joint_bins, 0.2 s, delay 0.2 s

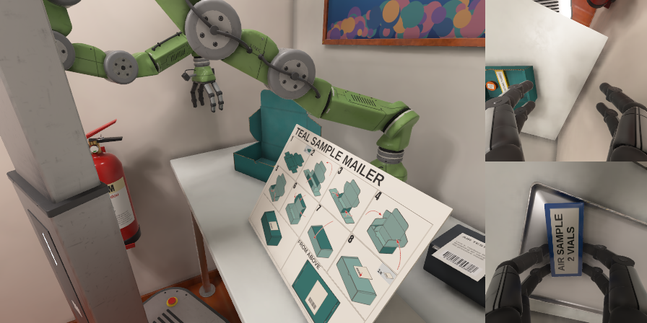R joints 41 36 11 24 24 -86 -97, 467 -537 20, -3 1 -100, 14 99 1, 45, tips 19 -30 146, 18 30 146, -18 30 146, -18 -30 146. L joints -9 -22 80 52 54 -140 -34, 481 132 238, 2 0 -100, 12 99 0, 103, tips 18 60 147, 18 -59 147, -18 -60 147, -18 60 147. Torso joints 827. Base. Camera -257 -682 490, 68 60 -42, 64 -77 -7

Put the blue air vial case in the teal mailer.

127 102 160 144 140 100 140 60 128 128 128 128 128 128 128 128 128 128 128 128 128 136 125 116 129 133 142 209 128 128 128 128 128 128 128 128 128 128 128 128 128 128 128 128
